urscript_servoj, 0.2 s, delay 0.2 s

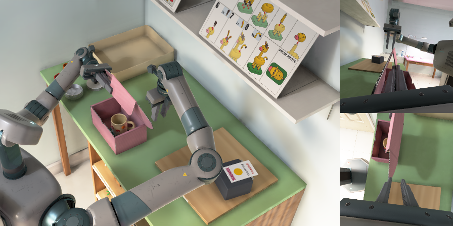R joints 99 25 -70 91 -80 100 -6, 628 -63 235, 6 22 -97, 97 -26 0, 30. L joints 52 27 -11 64 -54 107 -48, 647 216 181, -27 -96 0, -92 26 29, 2. Torso joints 587. Base. Camera -326 -885 1497, 55 45 -70, 66 -75 4
servoj([1.7231, 0.4429, -1.2298, 1.5814, -1.3920, 1.7416, -0.1066]) # right
rq_move(195) # right
servoj([0.9130, 0.4765, -0.1900, 1.1127, -0.9469, 1.8680, -0.8343]) # left
rq_move(251) # left
set_torso([0.587])
set_base([0.000, 0.000, 0.0000])

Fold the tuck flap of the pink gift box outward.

servoj([1.7230, 0.4421, -1.2299, 1.5795, -1.3921, 1.7417, -0.1076]) # right
servoj([0.9346, 0.5508, -0.3220, 1.1385, -0.8454, 1.7944, -0.6582]) # left
rq_move(221) # left
set_base([0.000, 0.000, 0.0001])
